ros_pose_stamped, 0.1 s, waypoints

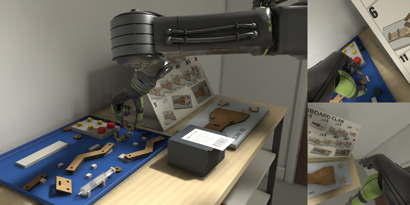R 422 62 361, 0 0 -100, 100 0 0, 96, tips 15 -12 123, 21 106 124, 4 106 125, -13 107 122, -28 104 102. L 473 466 47, 0 -1 -100, -75 -66 1, 21, tips 15 -21 124, 15 -71 126, 7 -44 67, -10 -40 59, -21 -40 54. Base. Camera -465 675 450, 90 -28 -33, -29 -96 0
right_pose: {position: {x: 0.4220, y: 0.0616, z: 0.3608}, orientation: {x: 0.707, y: 0.707, z: -0.001, w: 0.000}}
right_gripper: {position: 0.0960}
right_thumb: {thumb_x: 0.0149, thumb_y: -0.0120, thumb_z: 0.1231}
right_index: {index_x: 0.0211, index_y: 0.1056, index_z: 0.1242}
right_middle: {middle_x: 0.0039, middle_y: 0.1063, middle_z: 0.1253}
right_ring: {ring_x: -0.0126, ring_y: 0.1067, ring_z: 0.1216}
right_little: {little_x: -0.0282, little_y: 0.1043, little_z: 0.1022}
left_pose: {position: {x: 0.4726, y: 0.4662, z: 0.0471}, orientation: {x: 0.911, y: -0.413, z: 0.001, w: 0.006}}
left_gripper: {position: 0.0214}
left_thumb: {thumb_x: 0.0154, thumb_y: -0.0211, thumb_z: 0.1244}
left_index: {index_x: 0.0150, index_y: -0.0712, index_z: 0.1259}
left_middle: {middle_x: 0.0067, middle_y: -0.0437, middle_z: 0.0669}
left_ring: {ring_x: -0.0095, ring_y: -0.0398, ring_z: 0.0594}
left_little: {little_x: -0.0212, little_y: -0.0398, little_z: 0.0538}
base: {forward: 0.0000, left: 0.0000, turn_left: 0.000}

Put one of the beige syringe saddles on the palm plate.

right_pose: {position: {x: 0.4218, y: 0.0620, z: 0.3609}, orientation: {x: 0.707, y: 0.707, z: 0.000, w: 0.000}}
left_pose: {position: {x: 0.4731, y: 0.4660, z: 0.0495}, orientation: {x: 0.909, y: -0.417, z: 0.001, w: 0.006}}
left_gripper: {position: 0.0066}
left_thumb: {thumb_x: 0.0162, thumb_y: -0.0318, thumb_z: 0.1225}
left_index: {index_x: 0.0163, index_y: -0.0597, index_z: 0.1237}
left_middle: {middle_x: 0.0067, middle_y: -0.0437, middle_z: 0.0658}
left_ring: {ring_x: -0.0096, ring_y: -0.0403, ring_z: 0.0582}
left_little: {little_x: -0.0210, little_y: -0.0406, little_z: 0.0527}
base: {forward: 0.0000, left: 0.0001, turn_left: 0.000}
